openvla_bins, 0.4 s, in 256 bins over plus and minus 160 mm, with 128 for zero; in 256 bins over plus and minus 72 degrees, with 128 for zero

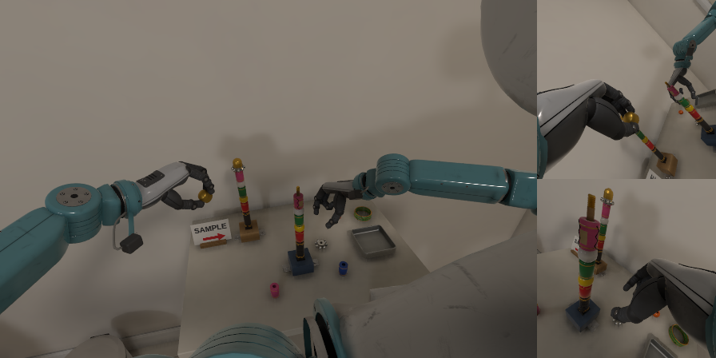R 146 101 716, -29 85 43, -44 -52 73, 25, tips 15 19 124, 15 74 125, 6 43 74. L -137 34 560, 47 37 80, -45 88 -14, 18, tips 15 -30 124, 24 -62 125, 7 -63 125. Base. Camera 635, -9 -83 -55

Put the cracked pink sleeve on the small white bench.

123 98 92 121 135 153 52 128 132 128 128 126 128 128 128 128 128 128 128 128 128 128 7 128 128 128 128 128 128 128 128 128 128 128 128
